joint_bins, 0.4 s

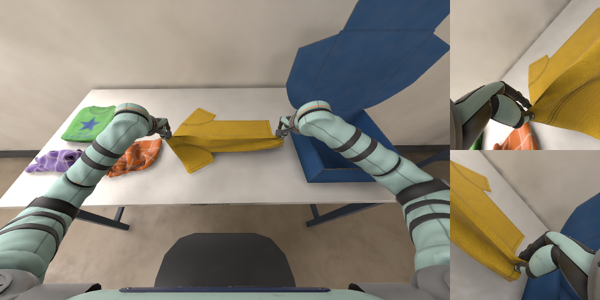R joints 43 53 -35 116 67 -100 84, 515 -215 117, 0 0 -100, 100 1 0, 0, tips 13 30 104, 18 40 105, 3 40 104. L joints 35 43 -22 116 65 -110 78, 509 222 115, 0 -1 -100, -100 -1 0, 0, tips 13 -33 104, 18 -46 105, 1 -46 105. Torso joints 248. Base. Head 0 48. Camera 134 0 563, 57 0 -82, 0 -100 0

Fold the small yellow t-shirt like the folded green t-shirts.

148 142 136 142 168 100 148 0 128 128 128 128 128 128 128 128 128 149 141 136 142 175 89 159 0 128 128 128 128 128 128 128 129 128 128 128 128 128 128 128
